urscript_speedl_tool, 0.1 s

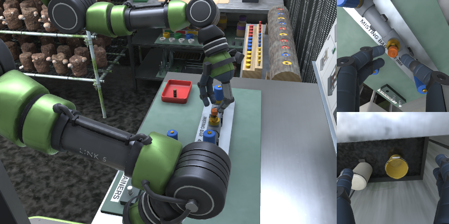R -42 529 294, 0 100 0, 98 0 -21, 126, tips 0 -75 146, 12 74 147, -12 74 147. L 105 480 705, -2 100 3, 53 4 -85, 25, tips 0 21 145, 12 -21 147, -12 -21 147. Base. Camera 617, -2 58 81, 100 4 0

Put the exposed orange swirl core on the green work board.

speedl(in_tool([0.000, 0.000, 0.000, 0.00, 0.00, 0.00]), a=5) # right
rq_move(0) # right
set_thumb([0.000, 0.000, 0.000]) # right
set_index([0.000, 0.000, 0.000]) # right
set_middle([0.000, 0.000, 0.000]) # right
speedl(in_tool([-0.002, -0.002, 0.051, 0.00, 0.00, 0.00]), a=5) # left
rq_move(216) # left
set_thumb([0.000, -0.042, -0.001]) # left
set_index([0.000, 0.051, 0.000]) # left
set_middle([0.000, 0.051, 0.000]) # left
set_base([0.000, 0.000, 0.00])
